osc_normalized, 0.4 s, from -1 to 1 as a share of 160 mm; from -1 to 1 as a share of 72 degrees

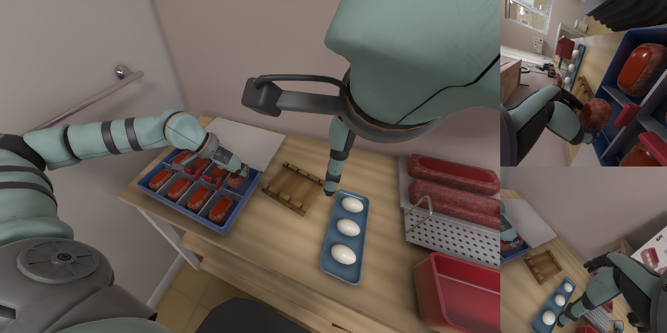R 342 23 302, 0 0 -100, 100 0 0, 81, tips 13 -10 103, 18 89 104, 3 90 105. L 433 243 72, 40 -2 -91, 5 100 0, 21, tips 12 -15 104, 13 -60 105, 5 -37 54. Base. Head 26 41. Camera 136 39 491, 59 33 -74, 43 -90 -6

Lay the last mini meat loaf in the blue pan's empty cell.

[0.002, 0.000, -0.001, 0.000, 0.000, 0.000, -1.00, 0.000, 0.000, 0.000, 0.000, 0.000, 0.000, 0.000, 0.000, 0.000, 0.003, -0.005, -0.200, 0.000, 0.000, 0.000, 0.83, 0.000, 0.000, 0.000, 0.000, 0.000, 0.000, 0.000, 0.000, 0.000, 0.000, 0.000, 0.000, 0.000, 0.000]
